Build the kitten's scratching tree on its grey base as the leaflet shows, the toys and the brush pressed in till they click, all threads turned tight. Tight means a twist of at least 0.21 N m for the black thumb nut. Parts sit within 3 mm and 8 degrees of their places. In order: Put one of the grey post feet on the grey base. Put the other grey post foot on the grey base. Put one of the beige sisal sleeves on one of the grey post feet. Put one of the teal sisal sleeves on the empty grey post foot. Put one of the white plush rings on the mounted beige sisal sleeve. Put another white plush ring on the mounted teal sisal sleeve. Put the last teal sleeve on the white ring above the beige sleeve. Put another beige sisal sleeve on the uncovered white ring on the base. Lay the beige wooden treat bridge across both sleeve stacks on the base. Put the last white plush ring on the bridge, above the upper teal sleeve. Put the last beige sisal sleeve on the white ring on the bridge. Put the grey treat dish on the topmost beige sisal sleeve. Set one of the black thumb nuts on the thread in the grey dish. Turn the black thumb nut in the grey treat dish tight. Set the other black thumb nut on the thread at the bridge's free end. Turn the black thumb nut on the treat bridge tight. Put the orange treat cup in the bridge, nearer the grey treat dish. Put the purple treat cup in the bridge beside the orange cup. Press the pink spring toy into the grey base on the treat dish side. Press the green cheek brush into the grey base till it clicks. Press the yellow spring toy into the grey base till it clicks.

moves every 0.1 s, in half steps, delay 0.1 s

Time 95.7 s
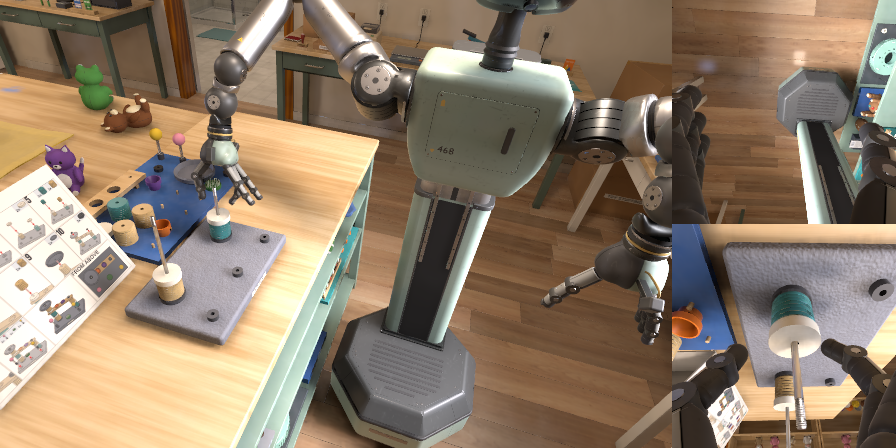C539 R436658472492594467598500478062t500460645i523603629m500539646r477599632e482546540 L621633364500600501405500531126t500576645i523426647m500426647r477426647e689543388

R471460568509534498500
R466468562509534498500
R462476555507536495500
R456480552507536495500
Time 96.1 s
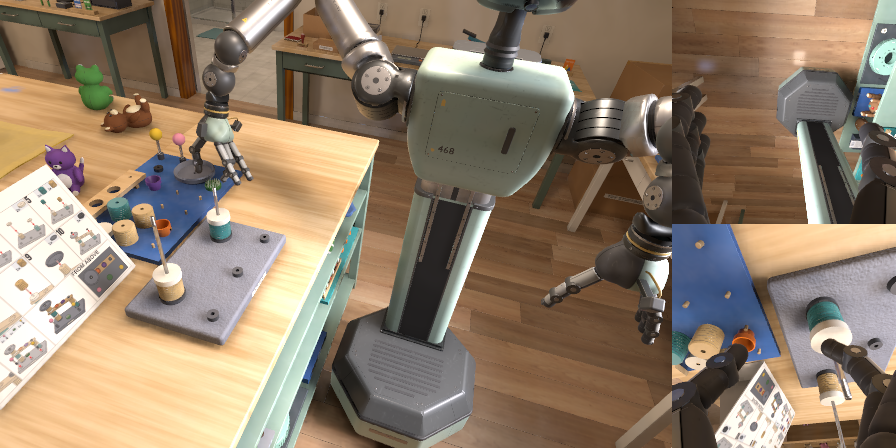C539 R429650486486596475589500454062t500460645i523603629m500539646r477599632e491540542 L621633364500600501405500531126t500576645i523426647m500426647r477426647e689543388

R452486543507534495500
R448492534507534495500
R444498523505536495500
R442502514506536493500
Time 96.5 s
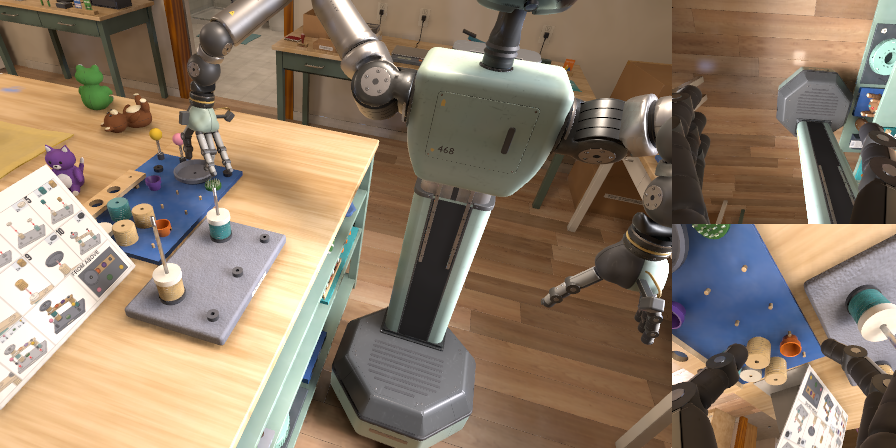C539 R418648494485597483573500432062t500460645i523603629m500539646r477599632e488540540 L621633364500600501405500531126t500576645i523426647m500426647r477426647e689543388

R440506506506536493500
R439510499505534495500
R440514494505534495500
R441514490506534493500
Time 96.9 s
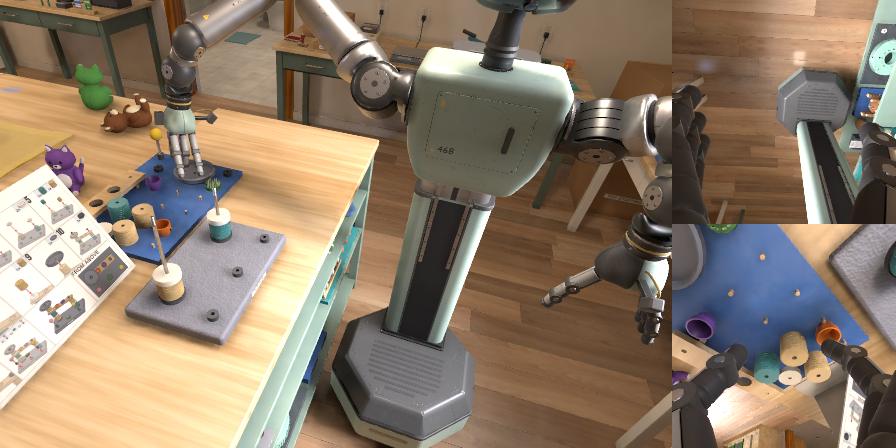C539 R405650495486599491553499415062t500460645i523603629m500539646r477599632e478543533 L621633364500600501405500531126t500576645i523426647m500426647r477426647e689543388

R442516486504534493500
R441518481504536493500
R441520479503536495500
R439520477503534495500
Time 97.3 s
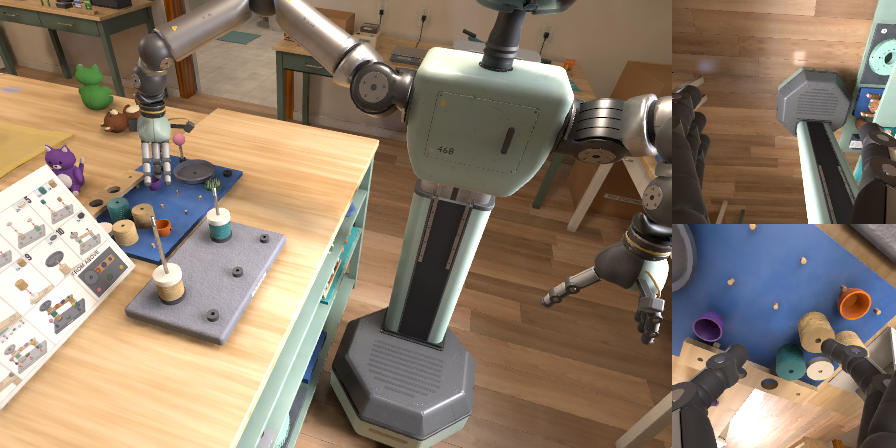C539 R391654492491600497529500404062t500460645i523603629m500539646r477599632e465551523 L621633364500600501405500531126t500576645i523426647m500426647r477426647e689543388

R443520480501530494500
R445522478501530494500
R455520482501524494500
R466518489501518496500
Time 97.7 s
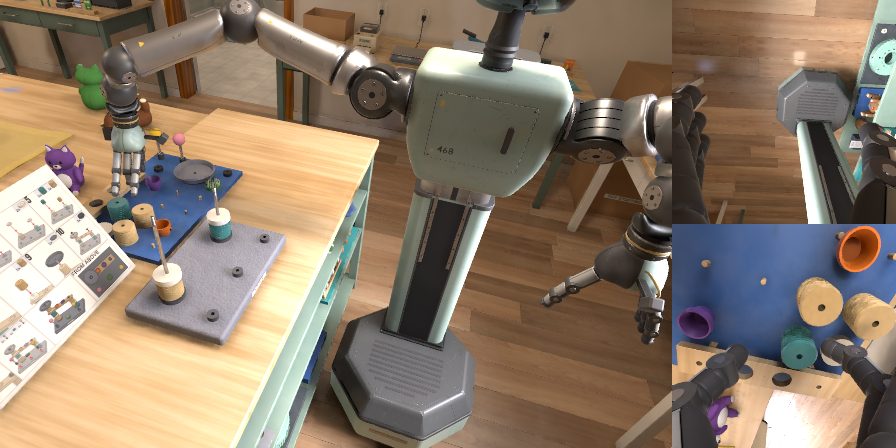C539 R378659487495600500506500400062t500460645i523603629m500539646r477599633e453563509 L621633364500600501405500531126t500576645i523426647m500426647r477426647e689543388

R473512492500514498500
R477510493500512500500
R477510491500510500500
R475510491498510500500
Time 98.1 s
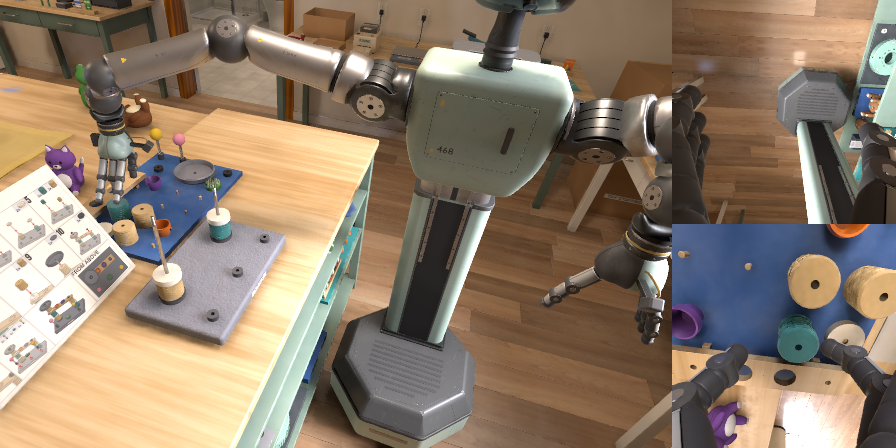C539 R372663485498600500495500400062t500460645i523603629m500539646r477599633e448571497 L621633364500600501405500531126t500576645i523426647m500426647r477426647e689543388

R474514488498512498500r500504496
R472524488500512498500e492530449
R473528490500510498500e494534460
R487516495500506500500e496528479
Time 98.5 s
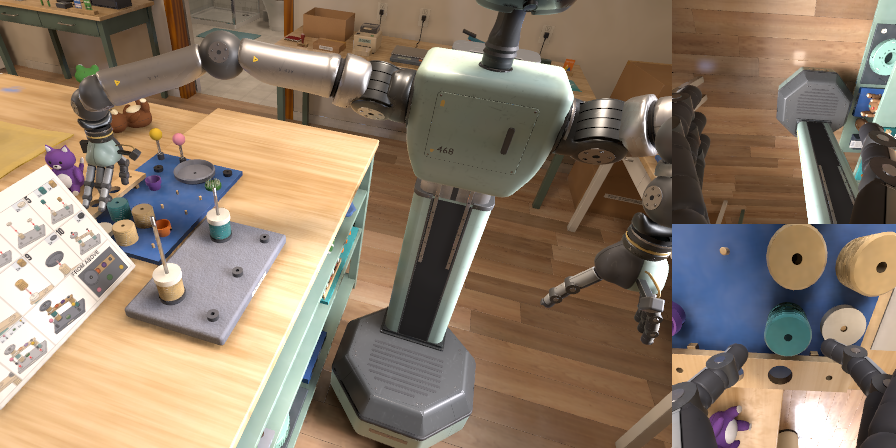C539 R366667481500600500487500401062t500460645i523603629m500539646r477599633e446576486 L621633364500600501405500531126t500576645i523426647m500426647r477426647e689543388

Rr500504496e499512494
hold
hold
R504498503500500500500
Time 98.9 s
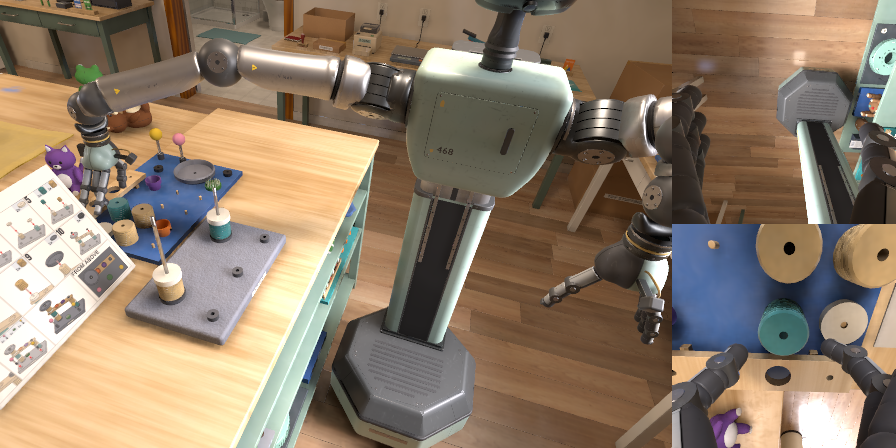C539 R364669481500600500485500401062t500460645i523603629m500539646r477598633e446579483 L621632364500600501405500531126t500576645i523426647m500426647r477426647e689543388

Rr500504496
R502514500
R502536500e498512502
R502546502e498516502
